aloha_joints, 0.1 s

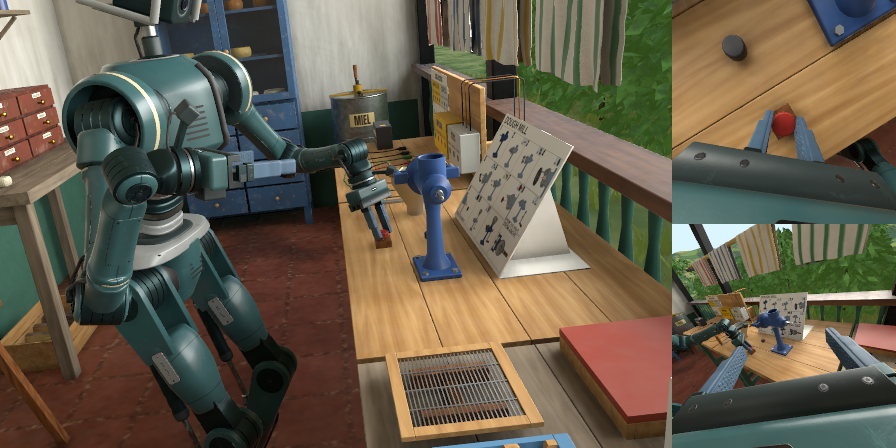R joints 4 31 45 122 -74 89 -36, 380 -324 356, 60 79 -14, 80 -60 1, 110. L joints 14 39 -29 114 -142 83 11, 432 215 37, 31 -15 -94, -46 -89 0, 30. Torso joints 438. Base. Camera 739 -1169 560, -28 90 -33, 96 25 -11
[0.248, 0.689, -0.511, 1.988, -2.471, 1.456, 0.189, 0.27, 0.075, 0.536, 0.781, 2.125, -1.292, 1.553, -0.630, 1.00, 0.438, 0.000, 0.000, 0.000]

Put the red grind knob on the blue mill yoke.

[0.266, 0.690, -0.487, 2.024, -2.451, 1.510, 0.197, 0.17, 0.075, 0.536, 0.781, 2.125, -1.291, 1.553, -0.629, 1.00, 0.438, 0.000, 0.000, 0.000]
